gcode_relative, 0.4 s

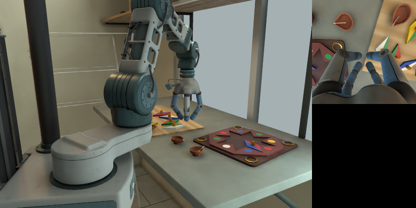R 403 408 76, 0 -1 -100, 24 97 -1, 24, tips 0 -21 157, 22 0 158, 0 22 158, -22 0 157. Base. Camera 175 -570 368, 10 97 -23, 99 -11 -2

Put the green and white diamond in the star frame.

G91 G1 X-38.9 Y40.7 Z-5.2 A0.0 B0.2 C-13.6 S23.5
